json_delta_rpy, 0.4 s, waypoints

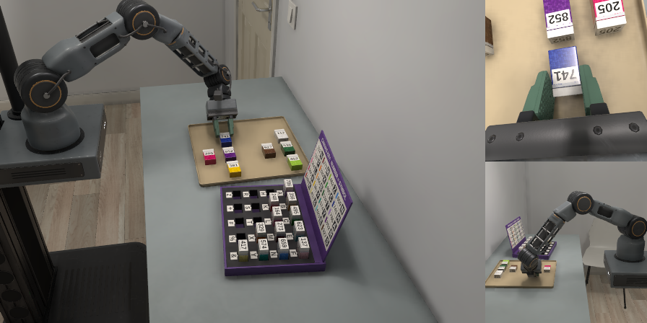R 554 63 37, 1 -72 -70, -100 -2 1, 33. Base. Camera 383 -1138 804, 15 79 -59, 98 -18 2

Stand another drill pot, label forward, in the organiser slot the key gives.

{"arm": {"position": {"x": 0.1, "y": -7.1, "z": 36.8}, "rotation": {"roll": 11.2, "pitch": 5.3, "yaw": -7.0}, "grip": 0.31}}
